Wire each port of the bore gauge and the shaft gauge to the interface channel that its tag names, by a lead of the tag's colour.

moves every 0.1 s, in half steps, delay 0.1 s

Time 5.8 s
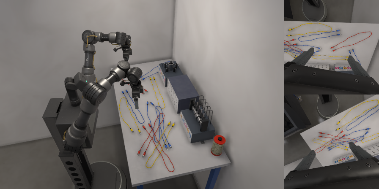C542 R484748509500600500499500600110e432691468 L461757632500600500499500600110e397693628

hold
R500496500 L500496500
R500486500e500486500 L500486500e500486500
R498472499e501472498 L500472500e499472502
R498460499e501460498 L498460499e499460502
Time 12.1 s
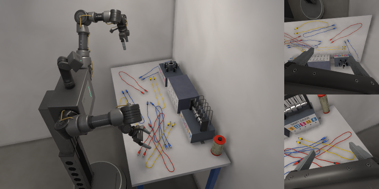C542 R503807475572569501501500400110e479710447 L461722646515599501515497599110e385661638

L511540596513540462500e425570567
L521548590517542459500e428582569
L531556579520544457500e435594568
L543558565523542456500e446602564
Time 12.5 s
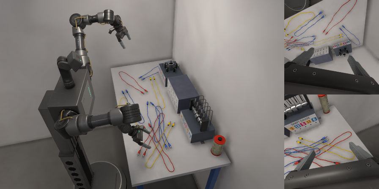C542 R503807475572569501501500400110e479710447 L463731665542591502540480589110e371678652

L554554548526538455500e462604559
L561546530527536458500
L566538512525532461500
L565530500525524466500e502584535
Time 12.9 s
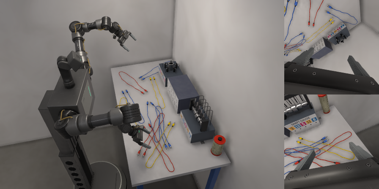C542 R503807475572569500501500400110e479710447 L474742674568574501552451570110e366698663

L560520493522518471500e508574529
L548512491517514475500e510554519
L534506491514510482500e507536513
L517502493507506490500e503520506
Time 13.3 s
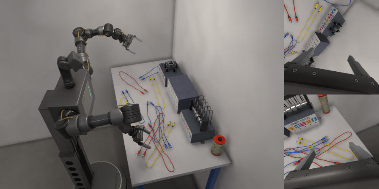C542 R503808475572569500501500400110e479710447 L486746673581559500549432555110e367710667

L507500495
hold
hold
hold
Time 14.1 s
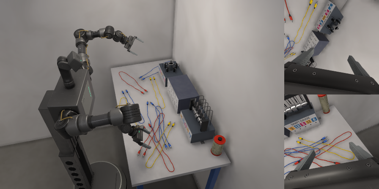C542 R503807475572569500501500400110e479710447 L488748672582557500549430552110e368711668

R500500500 L524584463508514511500e541550517
L530602446511520513500e552560518
L534616425517526515500e566568516
L537624402523534517500e581570513
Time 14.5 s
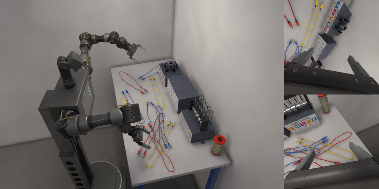C542 R503807475572569500501500400110e479710447 L494769661576565493562431538110e379725672

L539624383527542517500
L537616364533550515500
L533606355541556512500e619560488
L527592349546564511500e631540474
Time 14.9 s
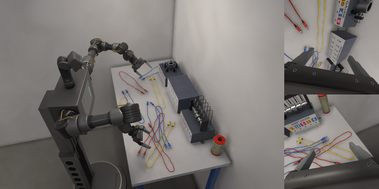C542 R503807475572569500501500400110e479710447 L501792638566574486575434504110e395736672

L522570354551568506500e630522466
L513558362555572502500e631508453
L507544378559572499500e625498446
L505528399559568495500e614486438
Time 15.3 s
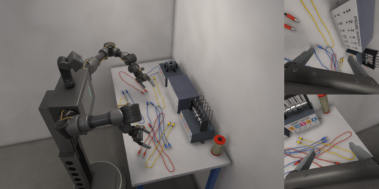C542 R503808475572569500501500400110e479710447 L505807608556582486563447444110e422742665

L504518414557566494500e603478436
L504508432556562493500e591474439
L504500450549552492500e574470444
L503496463543544491500e558466449
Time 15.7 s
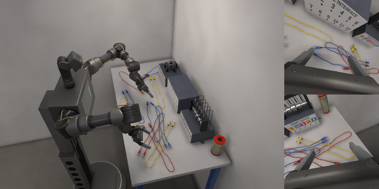C542 R503807475572569500501500400110e479710448 L507810590555583496521481404110e448736650

L504494475533534493500e543472461
L504492484523524494500e530480473
L500496491513514496500e515490485
L500498496505506498500
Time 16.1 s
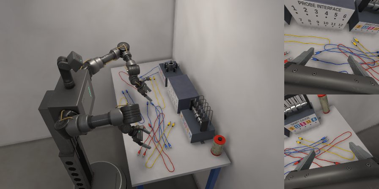C542 R503808475572569500501500400110e479710447 L507808586559581500501499400110e455732644

hold
hold
hold
hold
B500500504
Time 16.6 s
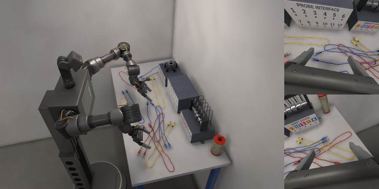C542 R503807475572569500501500400110e479710447 L507808586559581500501500400110e455732643

B500500512
B500500522
L498500504 B500500531
R500498504 B500500538
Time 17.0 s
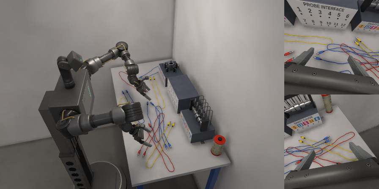C542 R505808482572569505506500400110e483710454 L503808594559581504506500400110e448732648

L498500504 B500500546
L499500502 B500500554
R499500502 B500500561
L497500501 B500500567
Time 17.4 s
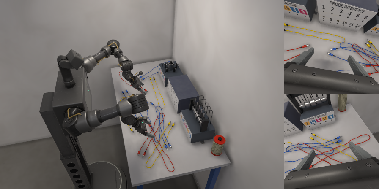C542 R508807503570569515521500402110e490710472 L489808613557581512522500402110e426732658

L496500503 B500500571
B500500576
B500500580
B500500582
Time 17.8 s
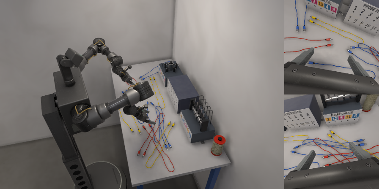C542 R507807530566569528539500408110e495710491 L468809635554581523540500408110e401732666

B500500584
B500500585
B500500585
B500500584
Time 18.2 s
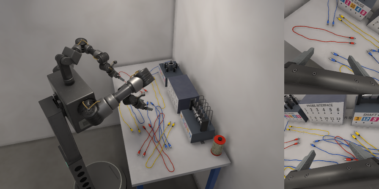C542 R497807567556569545563500422110e496710531 L430809657546581537563500423110e353732668

B500500582
B500500579
B500500575
B500500571
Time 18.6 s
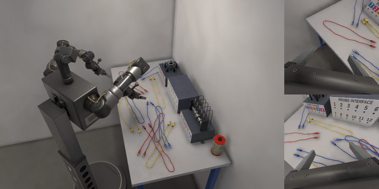C542 R483807592545569556578500437110e490710553 L399809666537581546578500437110e326732663

B500500565
B500500558
B500500551
B500500545
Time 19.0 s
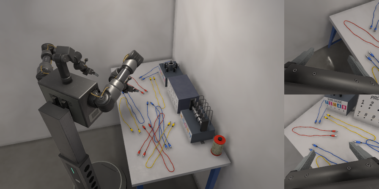C542 R466807612534569563588500452110e480710575 L370809669528581552588499453110e298732652

L503498499 B500500536
R502500496 B500500528
L504500500 B500500519
B500500511
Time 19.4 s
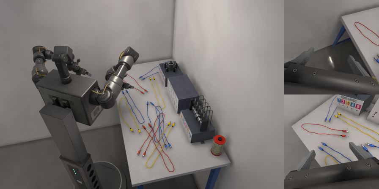C542 R455807621527569567593500462110e471710589 L354808668523581554593500462110e281732642

R504500500 L504500500 B503500503
B513500500
B527500499
R503504506 L503504506 B541500499
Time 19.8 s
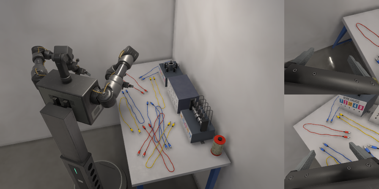C542 R456807625527569567593500463110e473710594 L355808672522580555593500463110e283732646

B552500499
B558500500
B560500500
B559500500
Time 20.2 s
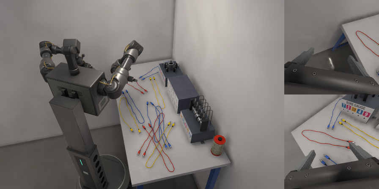C542 R466808649527570567593500463110e482710616 L365809696522581554593500463110e292732668

B554500500
B544500500
B532500500
B517500500
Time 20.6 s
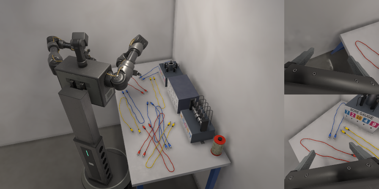C542 R473808667527570566593500463110e489710633 L372809714522581554593500463110e299732686

B506500498
B500500491
B499500481
R502500496 L504498497 B499500469
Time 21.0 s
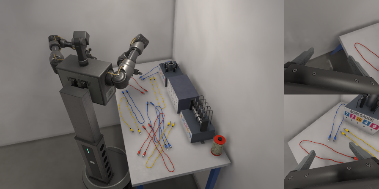C542 R475807664529569566592500460110e492710632 L375808714524581554592499460110e303732689

R507504504 B500500459
B500500450
B500500442
R501498494 L502496496 B500500435
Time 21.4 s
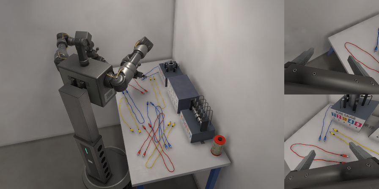C542 R490808652537570561585500448110e501710617 L398809715531581550585500448110e322732700

B500500429
B500500424
B500500420
L502502501 B500500417
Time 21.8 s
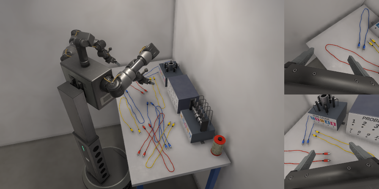C542 R508807627550569552572500431110e511710591 L432808708541581542572500431110e354732711

B500500417
B500500417
B500500418
L499498497 B500500423
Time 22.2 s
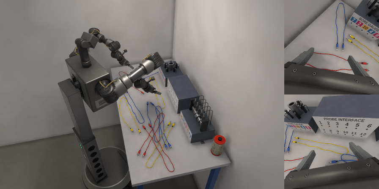C542 R521807596561569538553500415110e516710560 L467809693550581531553500415110e392732714

B500500428
B500500434
B500500440
B500500448
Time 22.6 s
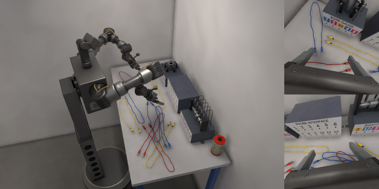C542 R526808568567569525535500406110e513710535 L492809675555581521535500406110e423732710

L497498501 B500500457
B500500466
R499500502 L496500503 B500500476
R500500504 B500500486
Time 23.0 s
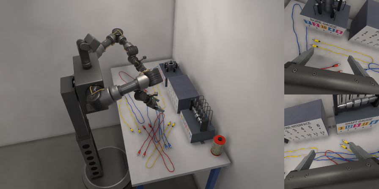C542 R526807555570569519526500403110e511710523 L503808664557581515526500403110e437732706

R499500506 L495502504
L498500504
hold
hold
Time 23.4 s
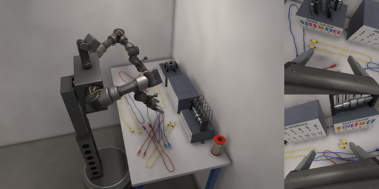C542 R526808553570569517524500403110e510711521 L504808663557581514525500403110e440732705

hold
R498504504499494502460 L501504503500494500460
R498508512499486502460 L503508508499486502460
R495514522500476504460e522536419 L504516513501476503460
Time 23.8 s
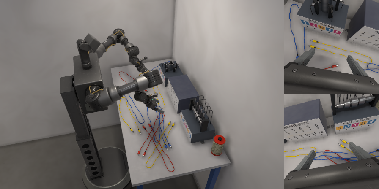C542 R526808554569570519527500404109e510711520 L504809663557581516527499404097e440732705

R494518529499468506460e526558381 L507520517500466504460e546486463
R496520529499464506460e519566372 L509524518500462504460e552472457
R495520531499460506460 L508522520500460504460e551466454
R491518534497460505467 L504524522498460504473e544482460
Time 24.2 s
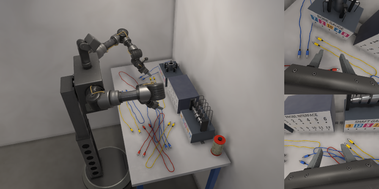C542 R525813561558573534551500414044e515723495 L506814667548583529552500415039e451728697

R490516537497460505500 L503524524498460504500e542488459
R489516539497458505500 L500526525498460504500e540490458
R490518537497458505500 L503524524496462503500e536496462
R490520533497460505500 L505524521496462503500
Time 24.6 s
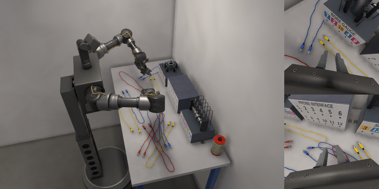C542 R523816567546576546571499429025e514730485 L506819672537584539572500431026e458726690

R491520531495460504500 L506524519496460503500e527508469
R490520533495460504500 L503524520498460504500e530504464
R489520535495460504500 L502524522496460503500e525508470
R488520532495462502500 L503526520497462501500e519518476
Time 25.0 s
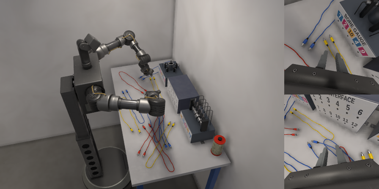C542 R521820574529579554588500452025e514734482 L508824676523586546589500454026e463727684

R489520530495462502500 L503526520497462501500e515522481
R490518528494462503500 L503524520497462501500
R490520528494462503500 L502524517495460502500
R490518528493462501500 L505522516496460500500
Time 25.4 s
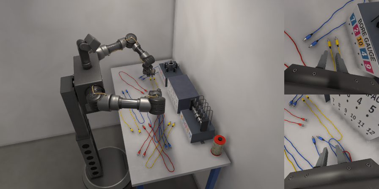C542 R519824581512582556598500478025e515735487 L508829680509587548598500481026e467731679

R490520528493460501500 L504524518496462500500
R491518529494462499500 L504524518496464500500
R490520528494462499500 L502524517496464500500
R491520527494462499500 L503518511498472499500
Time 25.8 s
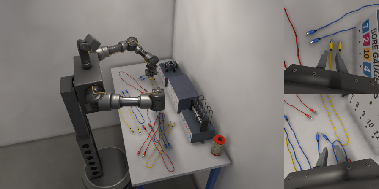C542 R517828587497585553600500506025e515736495 L509834684496589546600500508026e469737676

R492520525494462499500 L501512507500480500500
R492518525494462499500 L501504503500490500500
R491518527494462499500
R492518528495462497500
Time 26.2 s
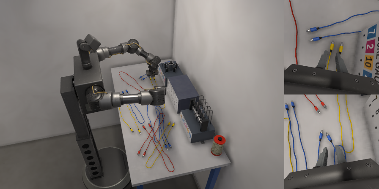C542 R515833593482587546593500537025e515737510 L510836685490589544598500521026e471741673

R492518525495464497500
R494514520495472497500
R496510512496482498500
R500504504498492499500
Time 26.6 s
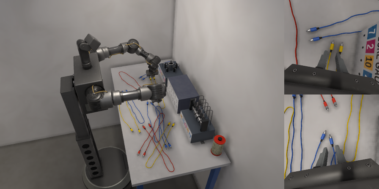C542 R514836597475589538583500555025e513737521 L509837685490589544598500521026e471741673

hold
hold
hold
R495508506
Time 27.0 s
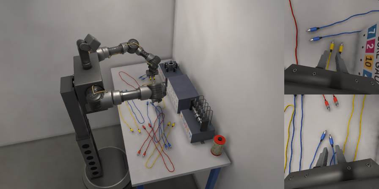C542 R514836597474589537583500556025e513737522 L509836685490589545598500521026e471741673

R490518515
R483530525
R480538530
R483538523
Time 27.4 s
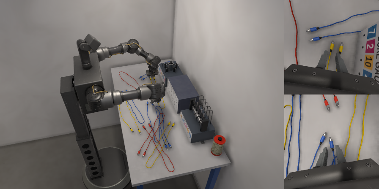C542 R511842602474589537583500556025e511742526 L509836685490589544598500521026e471741673

R488532514501498498500
R495524504e496528507
R497516501500500500500
R501506498
